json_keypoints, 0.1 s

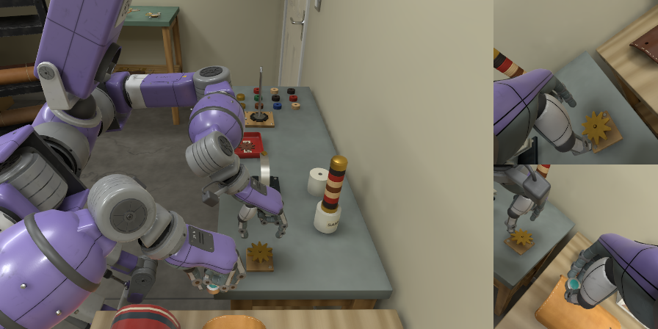R 412 -324 149, 0 0 -100, 99 14 0, 17, tips 15 31 124, 24 62 125, 6 63 125, -10 43 55. L 506 -155 81, 0 1 -100, -100 -1 0, 38, tips 15 -10 125, 15 -83 126, 6 -43 74, -10 -40 66. Base. Camera 450 -661 629, 3 81 -59, 100 -2 2
{"right": {"points": [412.3, -324.5, 268.6, 394.0, -326.6, 148.5, 430.7, -321.5, 148.6], "thumb": [15.3, 30.8, 124.2], "index": [23.7, 62.4, 125.4], "middle": [6.1, 63.3, 125.3], "ring": [-10.0, 42.9, 55.3]}, "left": {"points": [506.1, -156.2, 200.5, 476.6, -155.4, 80.6, 534.7, -155.0, 80.4], "thumb": [14.7, -10.2, 124.8], "index": [14.7, -83.2, 125.6], "middle": [6.1, -43.4, 73.7], "ring": [-10.1, -40.2, 65.8]}, "base": [0.0, 0.0, 0.000]}

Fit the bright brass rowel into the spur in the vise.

{"right": {"points": [412.3, -324.4, 268.8, 401.5, -325.4, 148.7, 423.2, -322.4, 148.8], "thumb": [16.2, 43.4, 120.0], "index": [22.5, 56.4, 124.1], "middle": [5.4, 57.0, 122.2], "ring": [-10.0, 42.7, 55.5]}, "left": {"points": [506.3, -163.7, 184.5, 477.0, -163.6, 64.5, 535.4, -163.1, 64.5], "thumb": [14.8, -9.9, 124.8], "index": [14.7, -82.8, 125.6], "middle": [6.1, -43.4, 73.8], "ring": [-10.2, -40.9, 65.1]}, "base": [-0.1, 0.1, 0.000]}
